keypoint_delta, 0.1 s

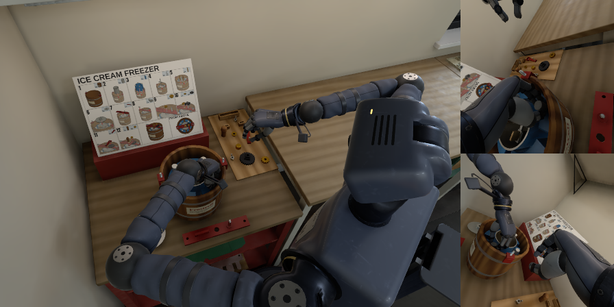R 113 760 679, -43 90 4, -90 -43 7, 6, tips 15 32 125, 15 62 126, 6 44 74, -10 40 66, -22 39 59. L -11 902 584, 4 100 1, -43 2 -90, 14, tips 15 -31 124, 23 -61 125, 6 -60 125, -10 -42 56, -22 -42 51. Base. Camera 1063, 5 78 62, 100 -6 0

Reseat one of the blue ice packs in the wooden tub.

R500500500505502500497498500t500500500i500500500m500500500r500500500l500500500 L501502500506500512494500487t501488497i499506498m500505498r500500501l500500500 B500500500
